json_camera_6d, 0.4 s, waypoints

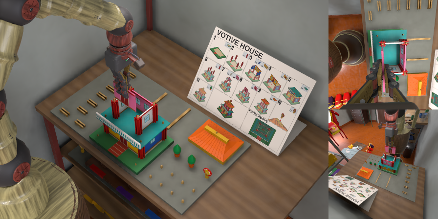R -128 -62 1634, 0 67 75, 67 -55 49, 3. Base. Camera 1461, 0 -66 -75
{"arm": {"position": [-0.128, -0.062, 1.634], "rotation": [-0.742, -0.501, 0.446, 0.670, -0.553, 0.495], "gripper": 0.003}, "base": [0.000, 0.000, 0.000]}

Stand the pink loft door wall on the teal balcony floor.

{"arm": {"position": [-0.127, -0.027, 1.672], "rotation": [-0.742, -0.498, 0.449, 0.670, -0.556, 0.491], "gripper": 0.000}, "base": [0.000, 0.000, 0.000]}
